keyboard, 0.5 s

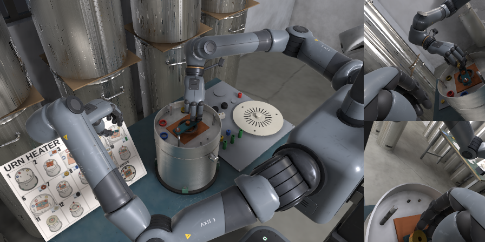R 54 723 764, -1 100 0, -10 0 -99, 25, tips 17 24 124, 25 65 124, 6 65 124, -13 40 67. L -196 619 599, 18 94 30, -49 34 -80, 20, tips 17 -29 123, 25 -65 125, 6 -65 124, -14 -66 121. Base. Camera 991, 0 70 71, 100 0 0

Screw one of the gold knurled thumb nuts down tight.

R> q7 x21 thumb 1 13 -2 index 0 2 -1 middle 0 2 -1 ring 0 0 -4
